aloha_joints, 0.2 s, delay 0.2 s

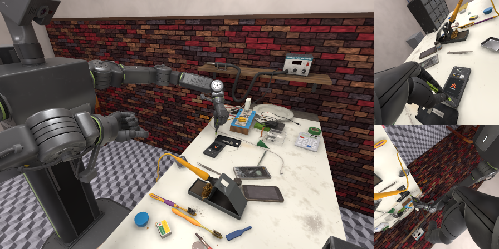R joints 81 49 -74 112 129 -42 -139, 485 -5 317, 60 76 -24, -79 54 -29, 16, tips 14 20 91, 14 59 92, 5 37 62, -8 34 56, -18 33 50. L joints 64 70 -73 57 128 -67 -67, 518 483 95, -6 -15 -99, -73 68 -6, 0, tips 13 -29 104, 14 -46 106, 5 -38 53, -8 -34 48, -17 -32 45. Torso joints 660. Camera 762 -319 558, -40 78 -48, 89 46 0
[1.119, 1.215, -1.270, 0.994, 2.234, -1.169, -1.164, 0.00, 0.013, -0.029, 0.104, 0.014, -0.046, 0.106, 0.005, -0.038, 0.053, -0.008, -0.034, 0.048, -0.017, -0.032, 0.045, 1.422, 0.862, -1.291, 1.950, 2.258, -0.740, -2.429, 0.19, 0.014, 0.020, 0.091, 0.014, 0.059, 0.092, 0.005, 0.037, 0.062, -0.008, 0.034, 0.056, -0.018, 0.033, 0.050, 0.660]

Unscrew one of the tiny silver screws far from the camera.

[1.108, 1.204, -1.269, 0.974, 2.240, -1.166, -1.181, 0.00, 0.016, -0.049, 0.096, 0.018, -0.025, 0.096, 0.005, -0.038, 0.053, -0.008, -0.034, 0.048, -0.017, -0.032, 0.045, 1.422, 0.862, -1.291, 1.950, 2.258, -0.740, -2.429, 0.19, 0.014, 0.019, 0.091, 0.015, 0.059, 0.092, 0.005, 0.036, 0.062, -0.008, 0.034, 0.055, -0.018, 0.033, 0.050, 0.660]
